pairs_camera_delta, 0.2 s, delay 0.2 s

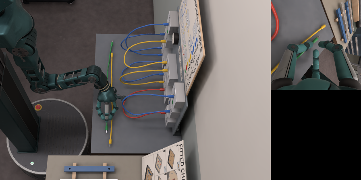R -139 136 1671, -4 94 33, -84 15 -53, 20, tips 0 -18 152, 15 9 153, -16 9 152. Base. Camera 2428, 6 -45 -89

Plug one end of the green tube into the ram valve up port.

position x=-2 y=+6 z=+3 rotation rx=+0.1 ry=+0.1 rz=-0.1 grip=+1 thumb thumb_x=+0 thumb_y=-1 thumb_z=+0 index index_x=+0 index_y=+0 index_z=+0 middle middle_x=+0 middle_y=+0 middle_z=+0 | base forward=+0 left=+0 turn_left=+0.0
